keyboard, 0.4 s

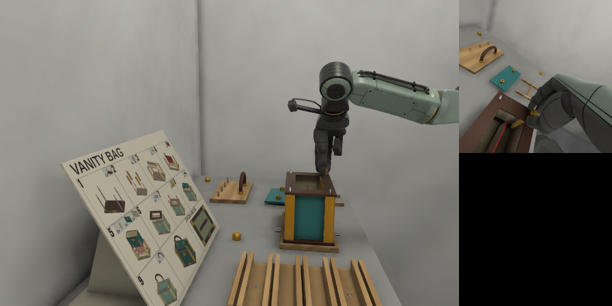R 257 217 950, 0 100 0, 27 0 96, 13, tips 21 38 149, 31 68 150, 8 72 150, -13 52 68. Base. Camera 373, 0 18 98, 100 1 0

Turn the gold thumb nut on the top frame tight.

> f1 s2 q4 z4 thumb -1 -3 0 index -1 3 0 middle 1 3 0
